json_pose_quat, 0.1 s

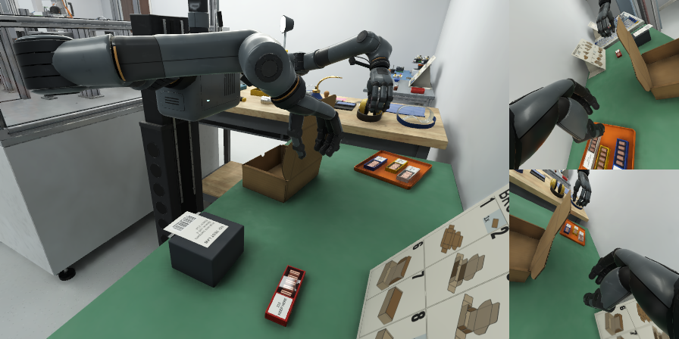R 523 -238 1054, 9 11 -99, 59 80 14, 28, tips 17 24 124, 26 69 125, 6 69 125, -15 69 121. L 581 256 1051, 5 -13 -99, -38 91 -14, 29, tips 17 -24 123, 26 -70 124, 6 -69 124, -15 -70 121. Base. Camera 674 -783 1275, -42 79 -44, 88 48 3
{"right": {"position": [0.523, -0.238, 1.054], "rotation": [0.026, 0.313, 0.947, 0.064], "gripper": 0.028, "thumb": [0.017, 0.024, 0.124], "index": [0.026, 0.069, 0.125], "middle": [0.006, 0.069, 0.125], "ring": [-0.015, 0.069, 0.121]}, "left": {"position": [0.581, 0.256, 1.051], "rotation": [0.011, -0.196, 0.978, -0.070], "gripper": 0.029, "thumb": [0.017, -0.024, 0.123], "index": [0.026, -0.070, 0.124], "middle": [0.006, -0.069, 0.124], "ring": [-0.015, -0.070, 0.121]}, "base": [0.000, 0.000, 0.000]}

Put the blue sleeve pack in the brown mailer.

{"right": {"position": [0.523, -0.238, 1.053], "gripper": 0.029, "index": [0.025, 0.069, 0.125], "ring": [-0.014, 0.069, 0.121]}, "left": {"position": [0.594, 0.265, 1.027], "rotation": [0.010, -0.260, 0.964, -0.061], "gripper": 0.035, "thumb": [0.017, -0.020, 0.123], "index": [0.026, -0.073, 0.124], "middle": [0.006, -0.073, 0.124], "ring": [-0.015, -0.073, 0.121]}}
